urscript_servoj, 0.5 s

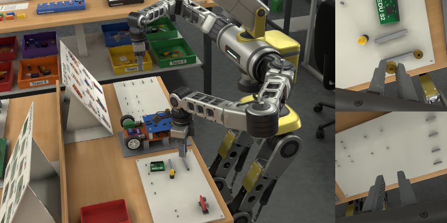R joints 123 74 -115 114 -80 92 49, 378 -342 151, 0 0 -100, -19 -98 0, 23. L joints 95 53 -100 118 -90 84 28, 385 198 71, 0 0 -100, -60 -80 0, 18. Torso joints 401. Base. Camera 769 1293 948, -25 -81 -53, -95 32 -5
servoj([2.1428, 1.2901, -2.0147, 1.9849, -1.3933, 1.6098, 0.8499]) # right
rq_move(202) # right
servoj([1.6600, 0.9241, -1.7421, 2.0603, -1.5713, 1.4576, 0.4907]) # left
rq_move(214) # left
set_torso([0.401])
set_base([0.000, 0.000, 0.0000])

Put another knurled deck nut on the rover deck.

servoj([2.1437, 1.2905, -2.0141, 1.9850, -1.3924, 1.6108, 0.8497]) # right
servoj([1.7050, 0.7092, -1.7265, 1.9289, -1.5001, 1.4715, 1.3470]) # left
rq_move(255) # left
set_base([0.000, 0.000, -0.0005])
